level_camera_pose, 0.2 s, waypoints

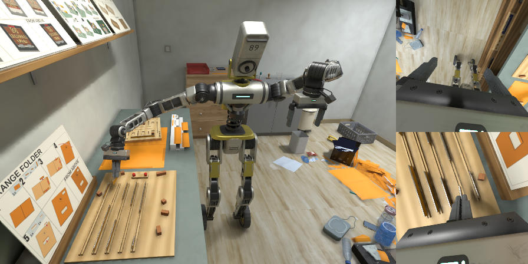R -382 677 799, -3 86 -50, -100 0 7, 3. L 435 377 779, 0 100 0, -100 0 -8, 110. Base. Camera 1603, 1 48 88, 100 -2 0
R404669450497586450400500507003 L609594445500600500400500492110 B500500500

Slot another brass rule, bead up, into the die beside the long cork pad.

R402666462486587452404500529000
